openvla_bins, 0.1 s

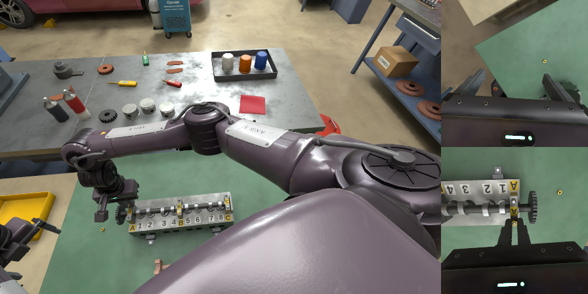R -302 186 666, 0 59 81, -99 13 -10, 9. L -497 283 545, 0 59 81, 41 -74 53, 110. Base. Head -36 54. Camera 791, 0 -59 -81

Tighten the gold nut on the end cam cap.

128 128 128 128 129 129 57 128 128 128 128 128 128 255 128 128 128 128 128
